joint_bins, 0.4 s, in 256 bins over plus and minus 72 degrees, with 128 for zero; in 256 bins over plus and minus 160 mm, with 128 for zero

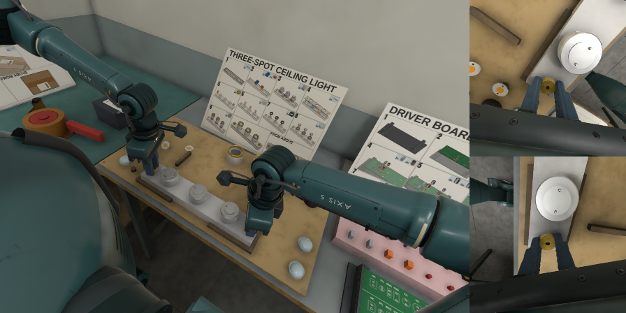R joints 101 45 -114 125 -93 72 148, 353 -158 45, 0 0 -100, 93 36 0, 22. L joints 104 43 -118 125 -92 69 -168, 355 156 44, 0 0 -100, -92 -38 0, 23. Torso joints 305. Base. Camera 87 -194 512, 66 28 -70, 49 -86 13

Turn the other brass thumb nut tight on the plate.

128 128 128 128 128 128 129 0 128 128 128 128 128 128 127 46 128 128 128 128
